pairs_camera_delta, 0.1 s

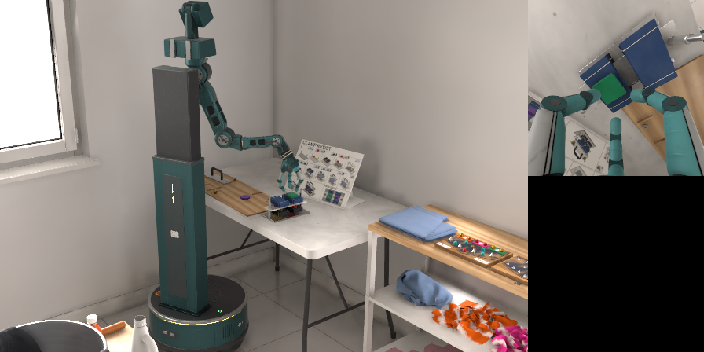R 130 58 3444, 1 95 32, -86 -15 48, 51, tips 0 -35 152, 29 17 151, -29 17 151. Base. Camera 1288, 0 -95 -32

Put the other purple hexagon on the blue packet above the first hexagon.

position x=-25 y=-43 z=+6 rotation rx=+0.0 ry=+6.9 rz=+2.9 grip=+8 thumb thumb_x=+0 thumb_y=-3 thumb_z=+0 index index_x=+4 index_y=+2 index_z=+1 middle middle_x=-4 middle_y=+3 middle_z=+1 | base forward=+0 left=+0 turn_left=+0.0
